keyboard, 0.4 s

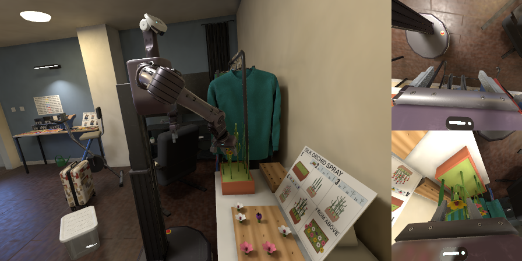R 142 363 928, 33 82 47, -82 0 57, 47. L -203 404 1444, 0 100 0, 4 0 100, 110. Base. Camera 614, -2 24 97, 99 10 0

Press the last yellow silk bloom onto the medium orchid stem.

R> f3 x10
